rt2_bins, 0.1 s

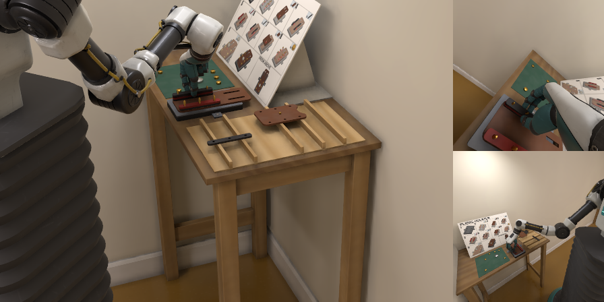R 592 -93 37, 2 1 -100, 65 76 2, 12, tips 15 33 124, 24 61 125, 6 60 126, -10 41 58, -22 41 52. Base. Camera -885 -1052 851, 75 44 -50, 48 -87 -4

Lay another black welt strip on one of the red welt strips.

0 128 128 128 128 128 128 228 127 124 129 128 129 129 128 129 129 128 128 128 128 128 128 128 128 128
